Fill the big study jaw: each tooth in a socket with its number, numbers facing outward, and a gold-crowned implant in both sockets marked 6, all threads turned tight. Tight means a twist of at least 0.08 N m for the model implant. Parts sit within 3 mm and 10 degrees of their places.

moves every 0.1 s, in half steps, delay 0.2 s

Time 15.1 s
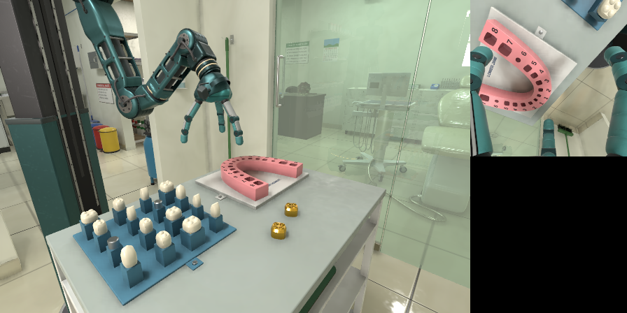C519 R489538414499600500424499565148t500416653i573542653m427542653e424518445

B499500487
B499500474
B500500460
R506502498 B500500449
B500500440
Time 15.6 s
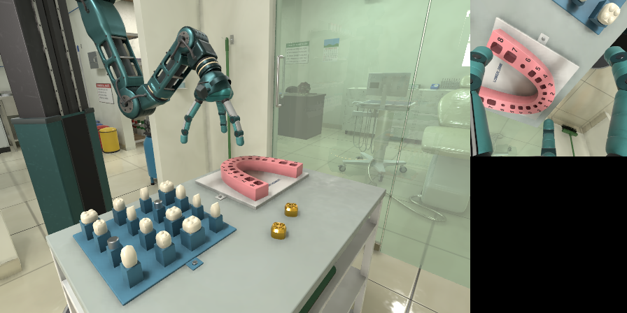C519 R485537406500600500429500570148t500416653i573542653m427542653e425518442

R498500498 B500500433
B500500427
R496498499 B500500425
B500500424
B500500427
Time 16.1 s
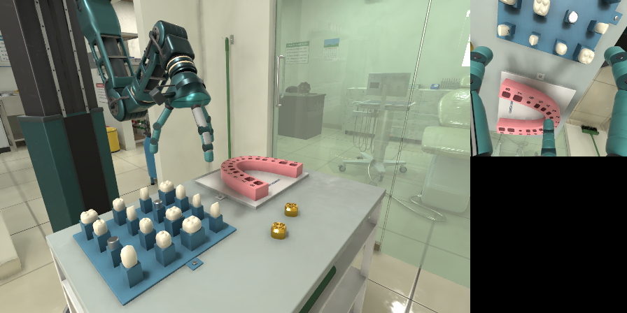C519 R467537379500600500451500587148t500416653i573542653m427542653e420518431

B500500431
B500500438
B500500447
B500500457
R501500502 B500500470
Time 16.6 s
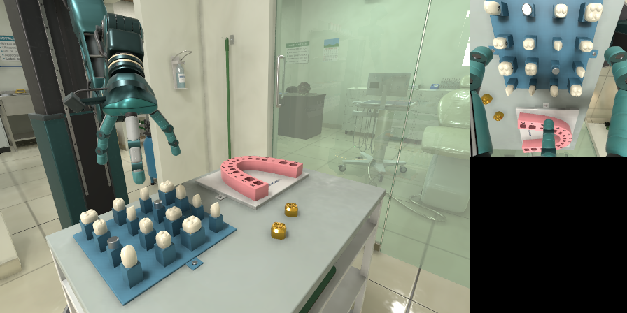C519 R448537362500600500472500596148t500416653i573542653m427542653e413518422

B500500483
R504500502
hold
hold
hold
